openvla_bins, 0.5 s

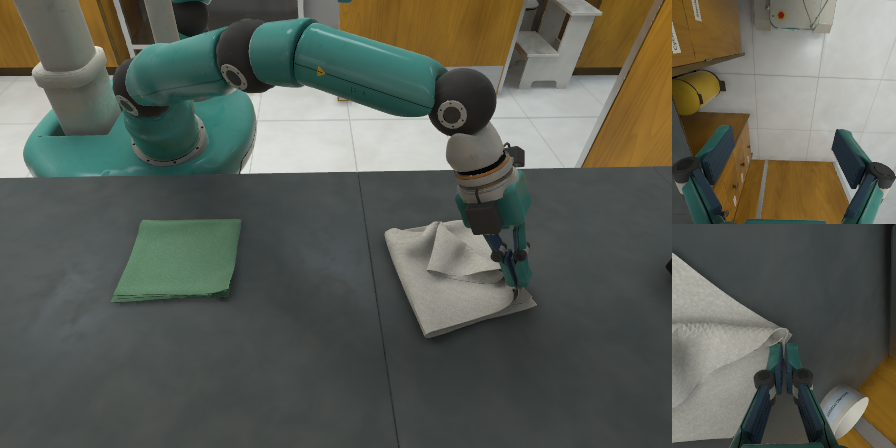R 232 62 561, 42 83 37, 75 -8 -65, 2. L 13 -450 856, -2 73 69, -5 -69 73, 96. Camera 1350, 2 -73 -69

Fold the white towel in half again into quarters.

141 138 131 122 134 121 35 128 128 128 128 128 128 255
